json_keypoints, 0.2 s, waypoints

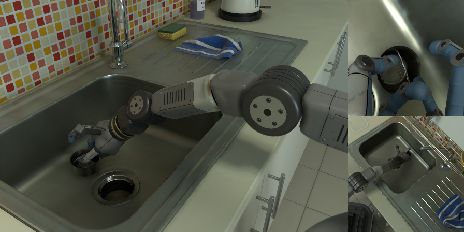R 481 520 745, 35 65 -68, 88 -48 0, 33, tips 0 -23 123, 48 0 123, 0 23 124, 17 0 79. Camera -177 450 1253, 82 -19 -54, -23 -97 -1
{"arm": {"points": [438.1, 442.6, 825.6, 457.4, 532.8, 744.5, 503.9, 507.4, 744.5], "thumb": [0.0, -23.0, 122.9], "index": [48.1, 0.0, 123.2], "middle": [0.0, 23.4, 123.6], "ring": [17.2, 0.0, 79.3]}}

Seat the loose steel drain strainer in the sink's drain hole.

{"arm": {"points": [439.9, 447.9, 819.2, 457.9, 538.9, 738.4, 505.8, 513.3, 738.6], "thumb": [0.0, -24.0, 123.7], "index": [47.8, 0.0, 123.2], "middle": [0.0, 23.1, 123.5], "ring": [17.3, 0.0, 79.7]}}
